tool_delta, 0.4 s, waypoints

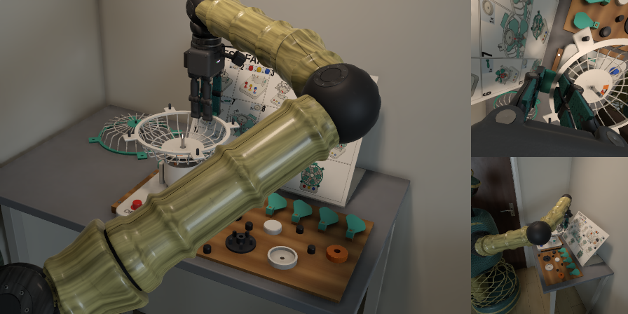R -47 545 1201, 0 100 0, -43 0 -90, 28. Camera 1543, 2 49 87, 100 -4 0

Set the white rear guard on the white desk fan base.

R500500514500501500489
